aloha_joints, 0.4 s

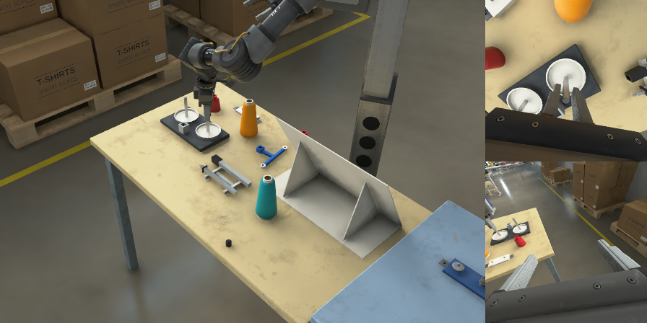R joints 6 61 -51 111 4 -5 -141, 461 -277 251, 69 58 -42, 67 -73 10, 110. L joints 36 35 -57 78 -74 -40 130, 451 300 96, 0 0 -100, -25 97 0, 21. Torso joints 940. Camera -158 1782 1211, 23 -73 -64, -95 -31 1
[0.627, 0.604, -1.002, 1.369, -1.299, -0.698, 2.268, 0.19, 0.099, 1.066, -0.894, 1.929, 0.062, -0.082, -2.461, 1.00, 0.940]

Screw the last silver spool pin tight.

[0.626, 0.604, -1.001, 1.369, -1.299, -0.698, 2.268, 0.00, 0.099, 1.066, -0.894, 1.930, 0.062, -0.083, -2.462, 1.00, 0.940]
